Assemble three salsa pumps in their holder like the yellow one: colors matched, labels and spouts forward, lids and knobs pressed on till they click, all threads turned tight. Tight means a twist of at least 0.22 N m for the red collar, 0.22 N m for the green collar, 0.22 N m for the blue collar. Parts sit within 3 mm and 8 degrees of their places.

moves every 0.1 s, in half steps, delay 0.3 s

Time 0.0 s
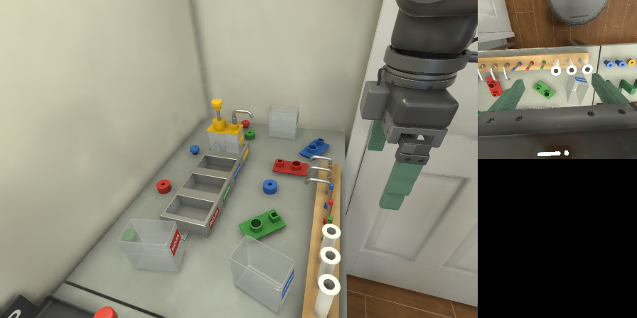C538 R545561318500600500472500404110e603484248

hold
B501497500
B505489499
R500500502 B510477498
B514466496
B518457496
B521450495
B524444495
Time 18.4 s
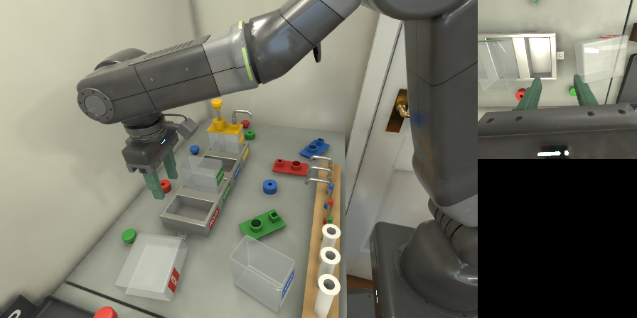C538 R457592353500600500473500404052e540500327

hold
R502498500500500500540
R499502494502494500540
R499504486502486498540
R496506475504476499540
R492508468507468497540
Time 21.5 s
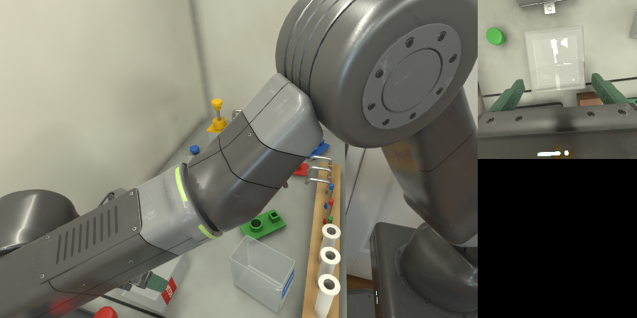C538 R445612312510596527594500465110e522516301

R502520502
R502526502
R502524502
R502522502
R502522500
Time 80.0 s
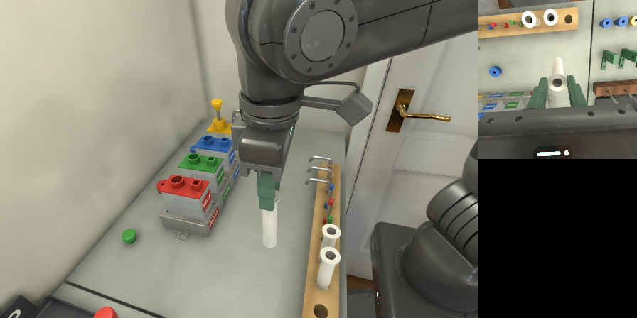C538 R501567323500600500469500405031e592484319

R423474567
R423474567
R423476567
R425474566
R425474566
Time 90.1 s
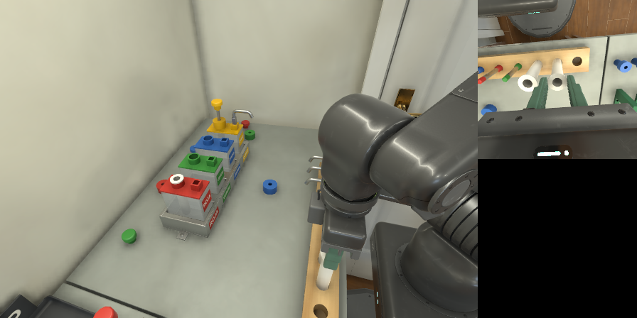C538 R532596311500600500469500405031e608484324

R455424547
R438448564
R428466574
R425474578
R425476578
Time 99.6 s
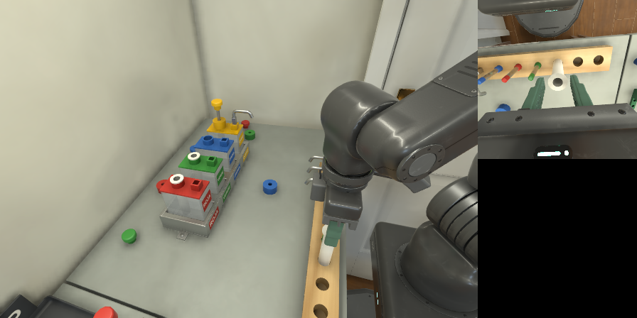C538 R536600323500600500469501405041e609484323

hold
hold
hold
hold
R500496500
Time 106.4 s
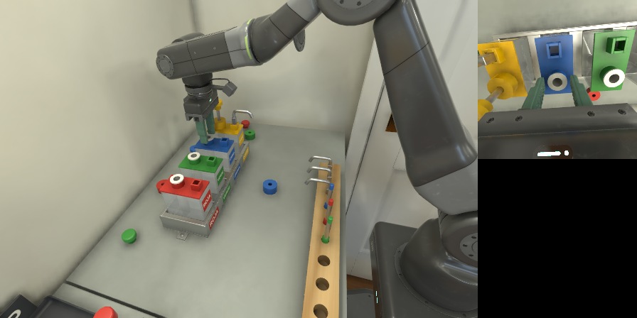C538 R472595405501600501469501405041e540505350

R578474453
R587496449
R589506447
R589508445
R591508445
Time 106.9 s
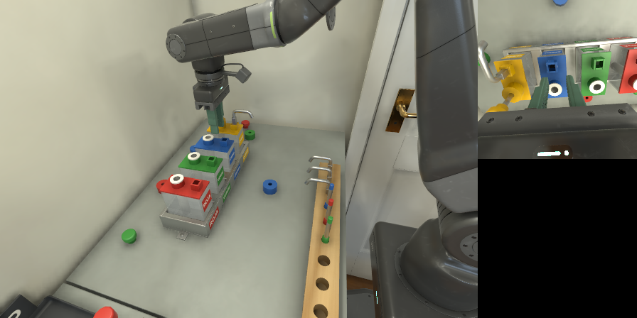C538 R485587397500600501469501405028e555495342

R591508447
R591508447
R589508447
R589508445
R589508445
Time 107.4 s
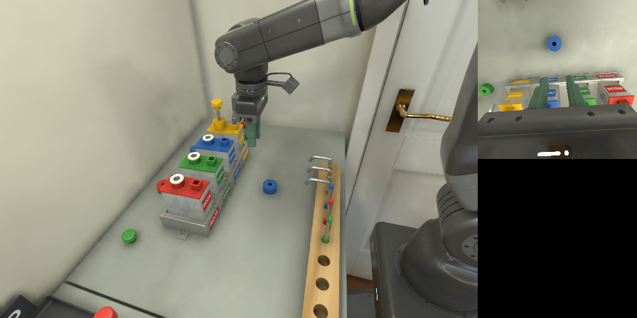C538 R509589382500600501469501405028e575487331

R589508447
R589508449498500502500
R587512449
R580518451
R557524466
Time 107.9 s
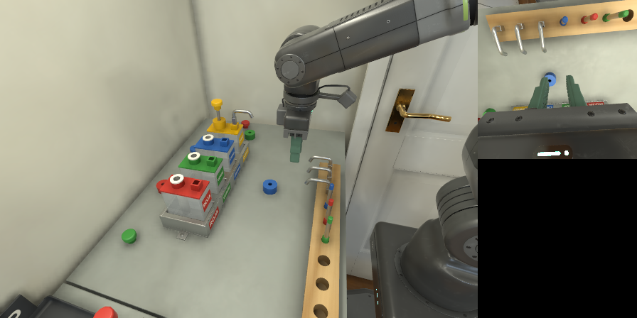C538 R532592368500600501469501405028e598484320

R532528481
R512520492
hold
R500500500
hold
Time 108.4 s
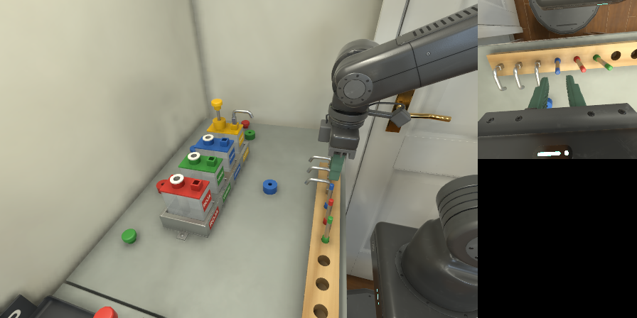C538 R548598359499600500469500405028e609485315

hold
hold
hold
R498500502
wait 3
R500516500
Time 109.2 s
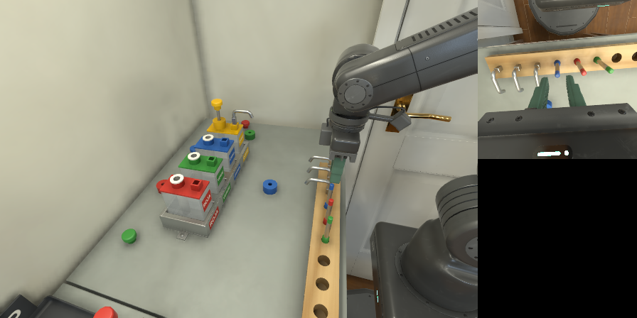C538 R548598359499600500469500405028e608485315

R498534500500500498500
R498546500
R498546500
R500538500
R500526500
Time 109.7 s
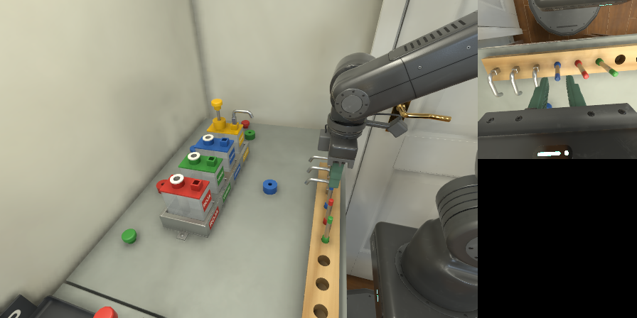C538 R547604359500600500469500405028e603484318

R500514500
R500504500
hold
hold
R500500500502500500472
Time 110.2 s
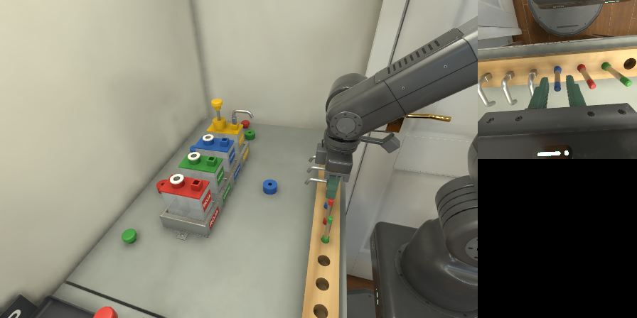C538 R547610359500600500469500405028e597484320

hold
hold
hold
hold
hold
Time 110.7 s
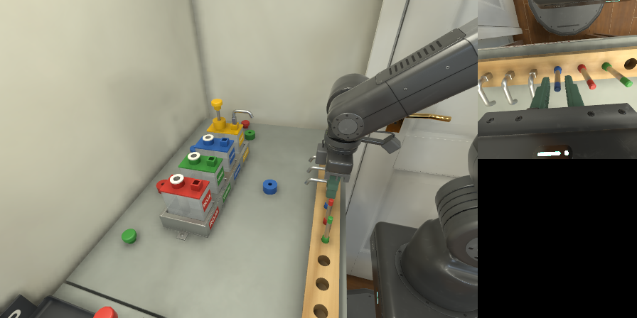C538 R547610359500600501469501405009e597484320

R500486500
R500462500
R500432500
R498408500
R482400509
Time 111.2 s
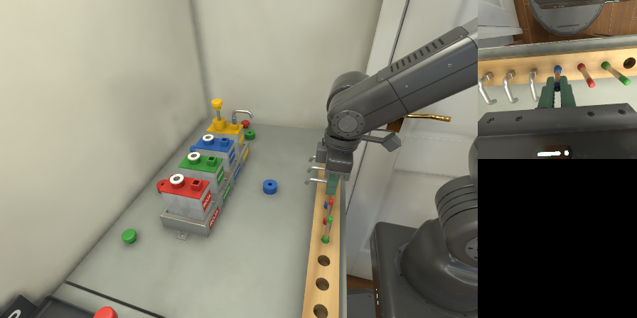C538 R547607359500600501469501405009e601484319

R457410525
R432430540
R413452551
R405466556
R402472558
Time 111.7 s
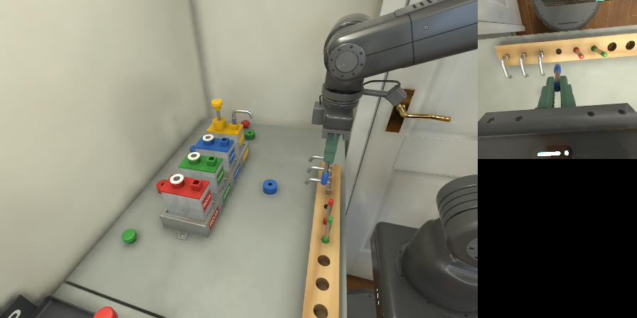C538 R539583364500600501469501405009e607484316

R405472556
R406470556
R406470556
R407470554
R407470554
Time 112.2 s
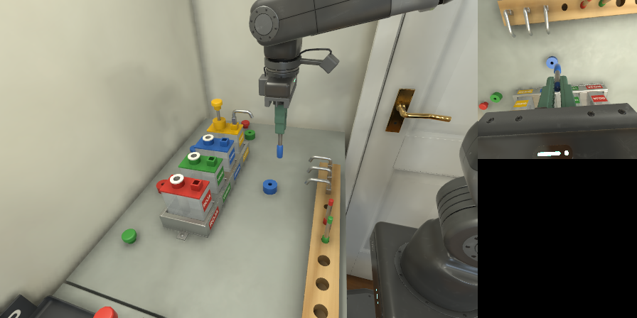C538 R511574381501600501469501405009e583485327

R409470555
R409470555
R409470555
R413484551
R423510545
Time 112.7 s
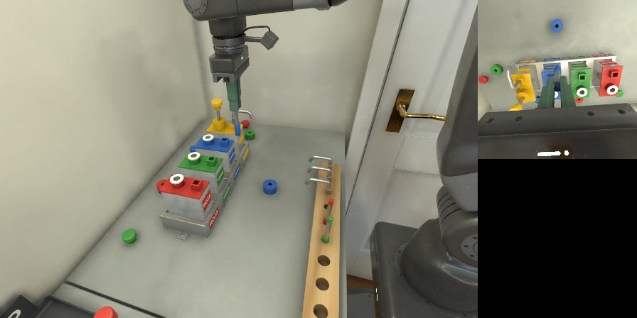C538 R489567394501600501469501405009e561492339

R443532532
R473544515
R493536503
R502516498
hold
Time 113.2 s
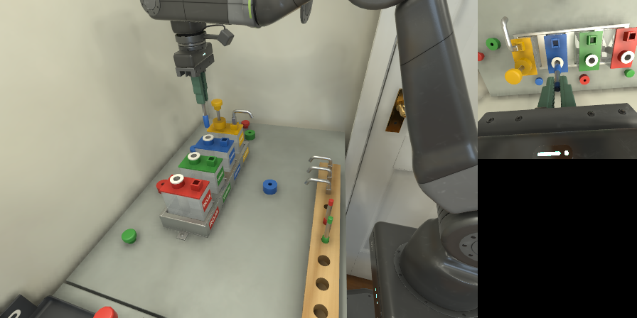C538 R471572405501600501469501405009e544502348

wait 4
R503498496
hold
hold
hold
R502512498498500500500
R504528499
R504534501
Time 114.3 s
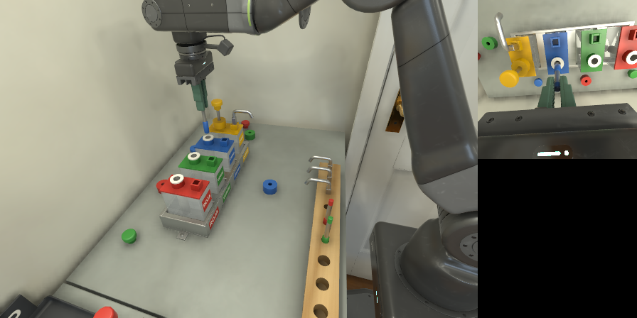C538 R471573405500600501469501405009e544502348

R502532498
R502532498
R502540498
R502542498
R502538498
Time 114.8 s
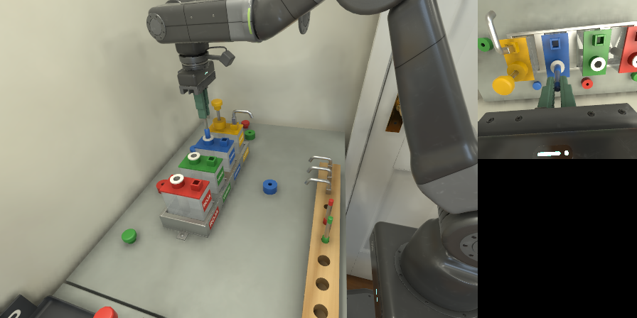C538 R472581405500600500469500405009e543503349

R502532498
R502526498
R502514498
R502502498
R502500498
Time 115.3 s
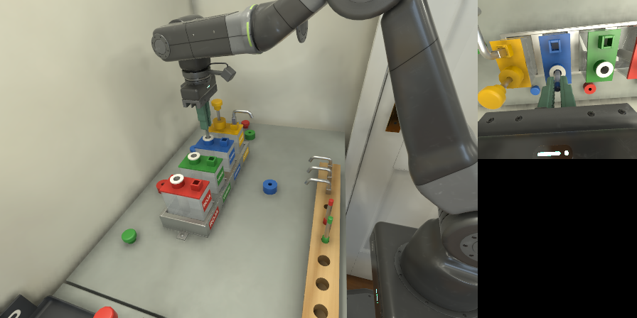C538 R472588405500600500469500405009e541504350

hold
hold
R502500498500500500513
hold
hold
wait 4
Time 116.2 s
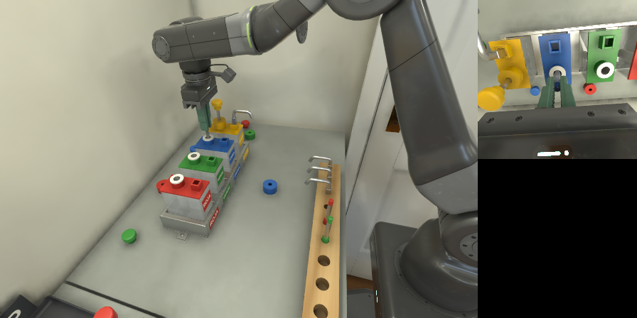C538 R472589405500600500469500405022e541504350

hold
R502476498
R503450496
R507422493
R517414485500500500506
R543436467
R566472449
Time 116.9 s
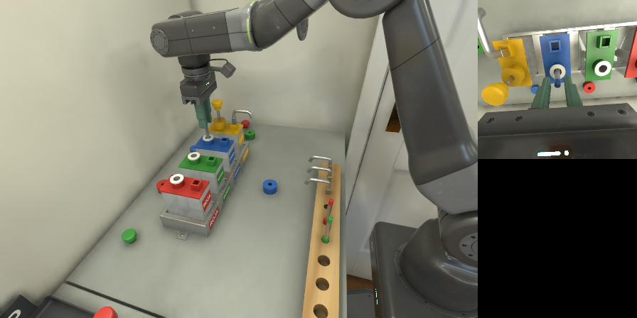C538 R472579405500600500469500405022e543502348

R578502437
R583520434
R583526434
R583526434
R585526434
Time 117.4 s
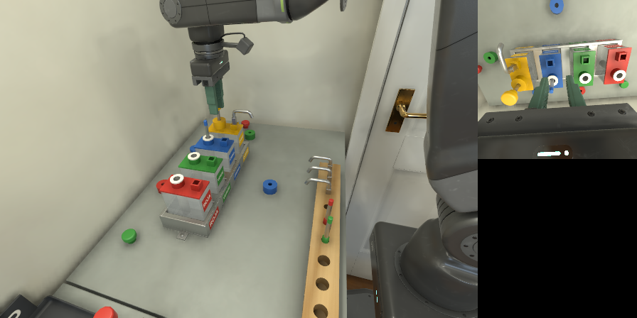C538 R488573391500600500469500405028e560492338

R585526434
R585524432
R583524432
R583526434500500502500
R583526436
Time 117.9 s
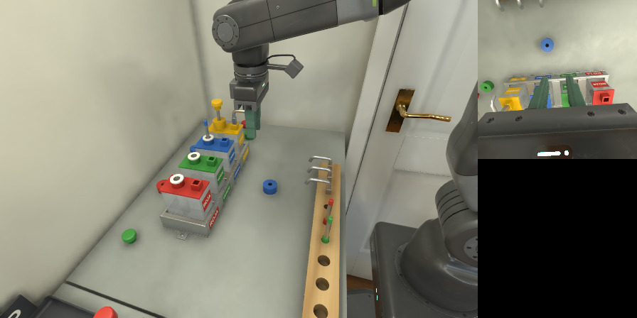C538 R508580375500600500469500405028e581485327

R583526434
R583528434
R580532437
R571538444
R550542462
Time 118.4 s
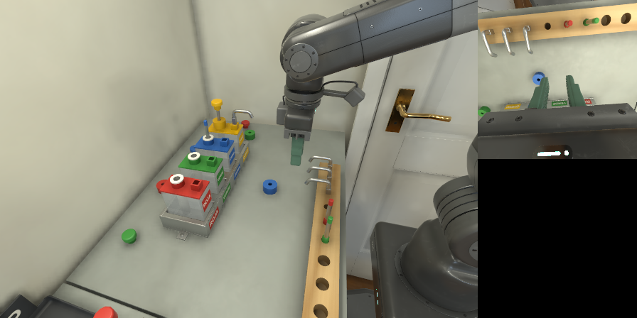C538 R530587357499600500469500405028e604484318

R526540480
R507526493
hold
hold
hold
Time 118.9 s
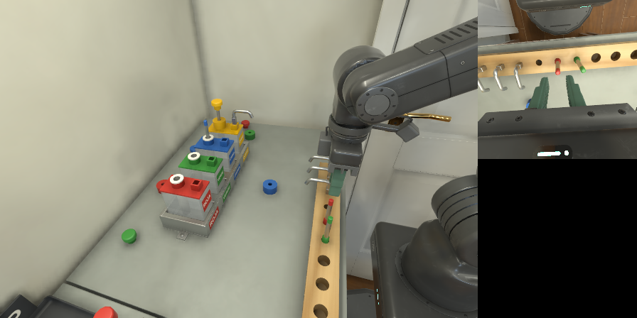C538 R544597347499600500469500405028e613485317

hold
hold
R498502502
hold
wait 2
R498514500
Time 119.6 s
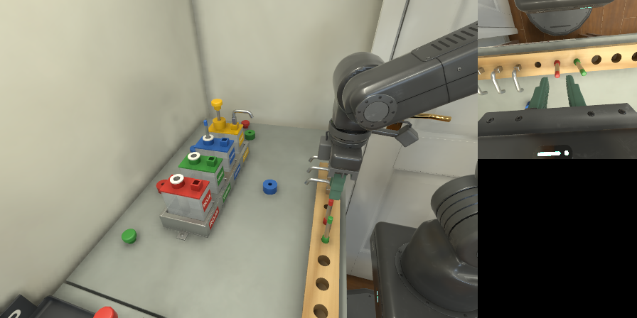C538 R544598347499600500469500405028e612485317

R498532500500500498500
R498544500
R498546500
R500538500
R500526500
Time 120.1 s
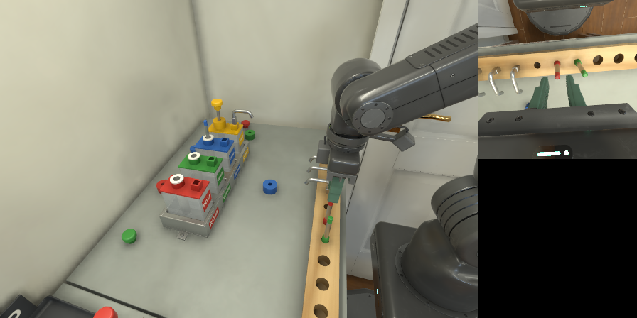C538 R544603347500600500469500405028e607484318

R500512500
hold
hold
R500500500500500500472
hold
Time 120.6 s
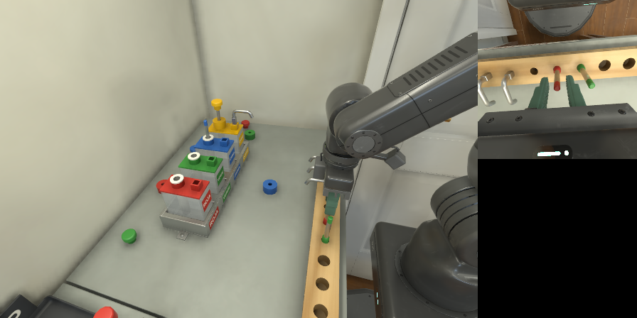C538 R543610347500600500469500405028e600484319

hold
hold
hold
hold
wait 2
R500496500
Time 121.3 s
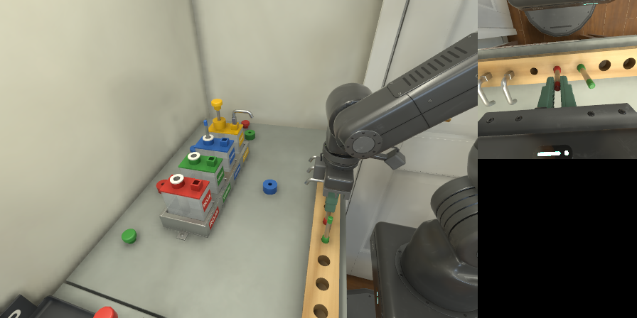C538 R543610347500600500469500405009e600484320

R500476500
R500450500
R498422500
R489404502
R464408506
R435422511
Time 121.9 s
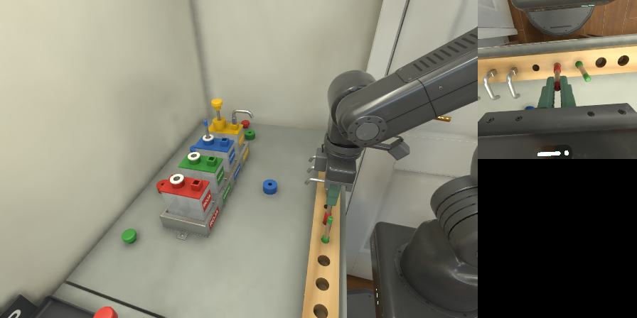C538 R543600347500600500469500405009e610485318

R410444514
R398462516
R393472517
R395472518
R395470518
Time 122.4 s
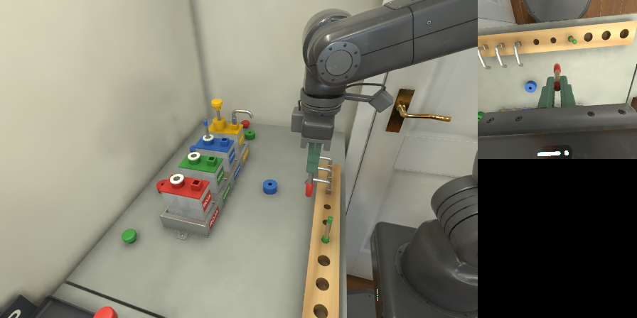C538 R526581350501600500469500405009e603484319

R395470518
R395472518
R398472516
R398470516
R398470516
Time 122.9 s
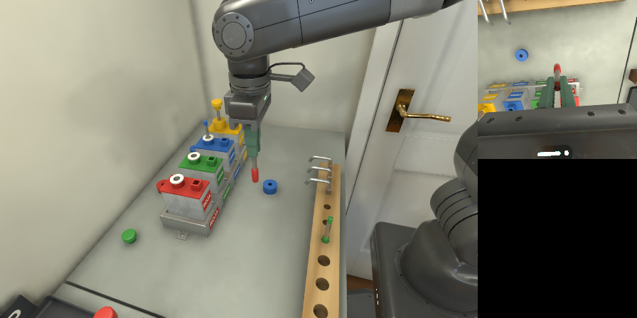C538 R497574355501600500469500405009e579485323

R398470516
R399474516
R406492515
R418514514
R450534509
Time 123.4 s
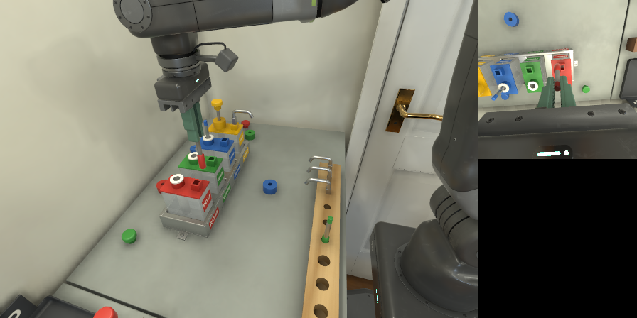C538 R469566360501600500469500405009e554493328

R481540503
R500524500
R502506500
R502500500
hold
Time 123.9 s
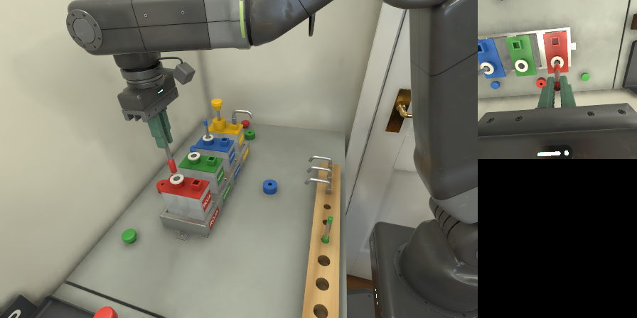C538 R457573362500600500469500405009e542499330

R502502498
R504512499
R506526501500500502500
R504532501
R502532500
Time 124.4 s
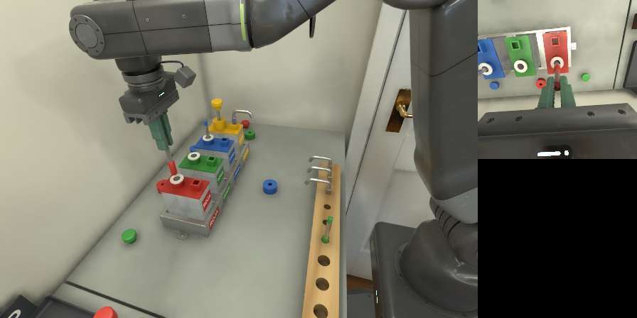C538 R457575362500600500469500405009e542499330

R502534500
R502546500
R502546500
R500544500
R500540500
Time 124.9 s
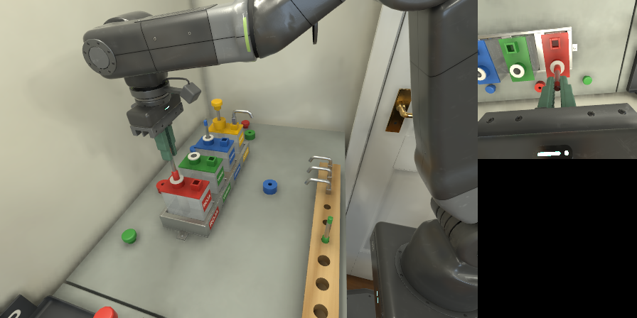C538 R457582362499600500469500405009e541500330

R502534500
R502516500
R502504500
R502502500
hold
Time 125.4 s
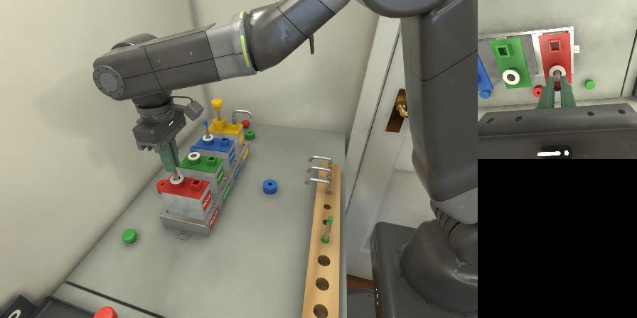C538 R457588362499600500469500405009e540501330

hold
R502498500
hold
hold
hold
R502498498500500500513
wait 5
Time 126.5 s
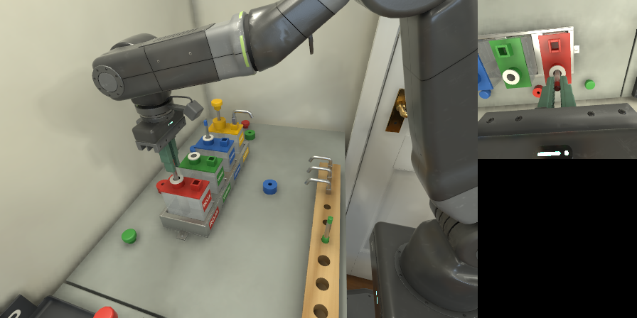C538 R457588362500600500469500405019e540501330

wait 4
R506498501
hold
hold
hold
R502476498
R504452499
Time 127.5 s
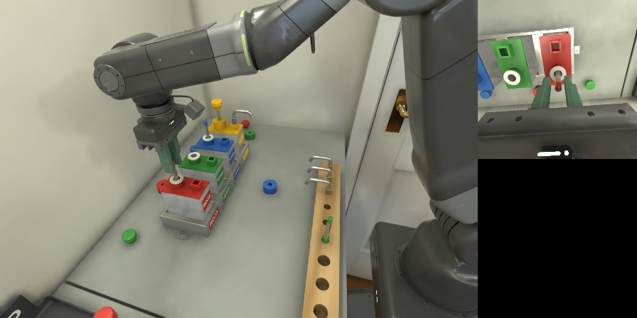C538 R458588362500600500469500405022e540500330

R513426494
R528418491502500500506
R558444482
R586486473
R601514468
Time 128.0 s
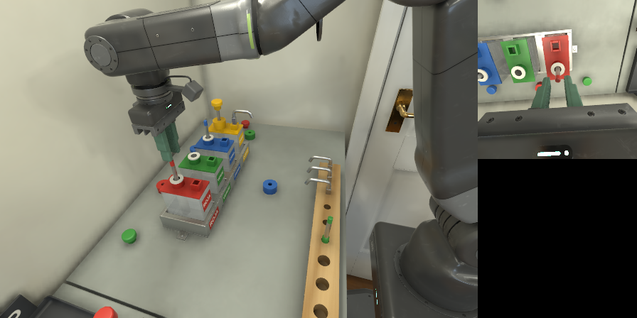C538 R462573360499600501469500405022e546497329

R603526468
R605530468
R606532466
R606530466
R603530468
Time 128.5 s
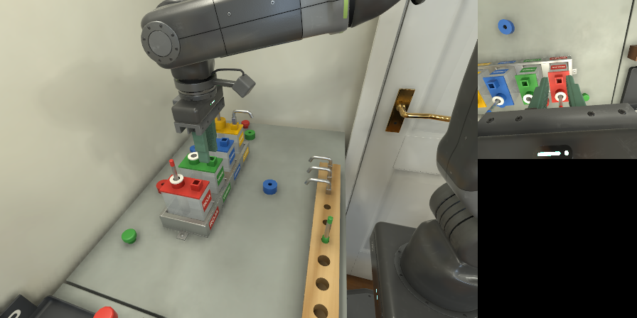C538 R485577353499600501469500405028e569488324

R603530468
R604532466
R606530466
R603530468
R601534470
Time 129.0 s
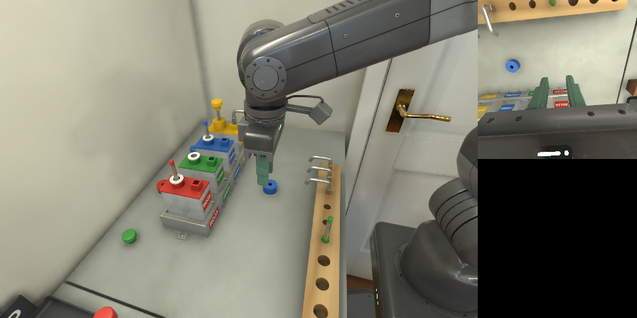C538 R516587343499600501469501405028e592484320

R593538470
R569540478
R539536487
R515522495
hold
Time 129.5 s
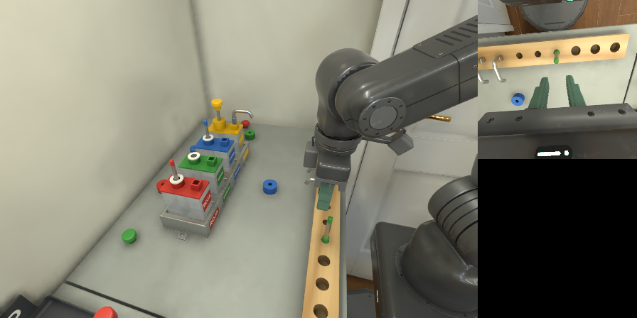C538 R538596335499600501469501405028e613485321

hold
hold
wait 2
R496502501
hold
hold
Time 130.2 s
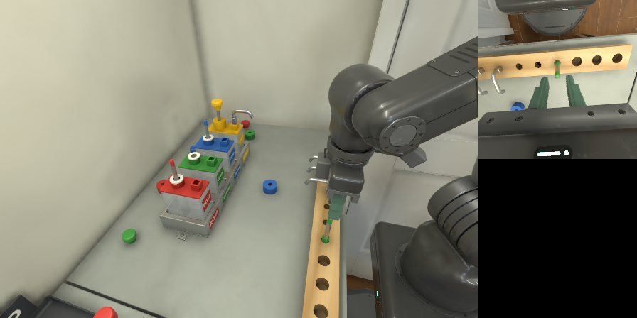C538 R540598335499600501469500405028e614485321

hold
R500514500
R500530500498500498500
R500542502
R500544502
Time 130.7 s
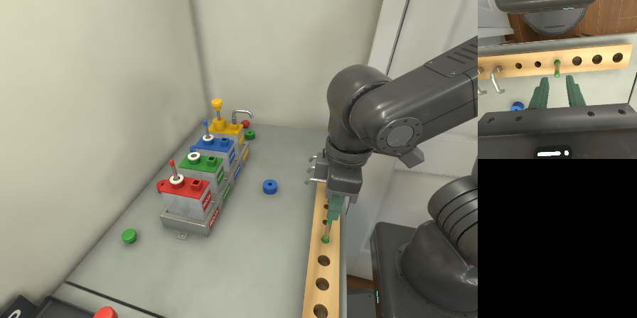C538 R540601335500600501469500405028e612485321

R500538500
R500526500
R500512500
hold
hold
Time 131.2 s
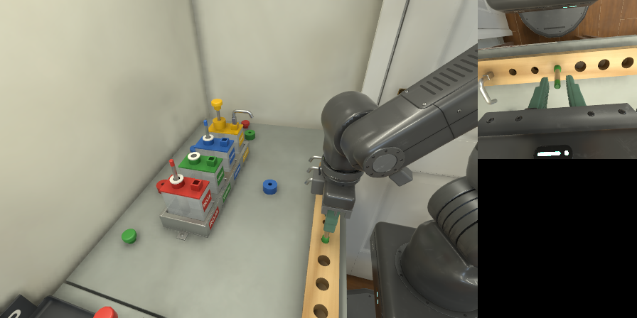C538 R540610335501600500469500405028e601484320

R500500500500500500472
hold
hold
hold
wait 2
R500496500
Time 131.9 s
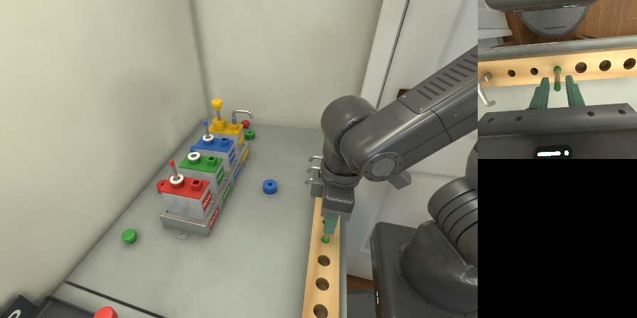C538 R540610335501600500469500405009e601484320

R500474500
R500448500
R498420502
R491400504
R470402519
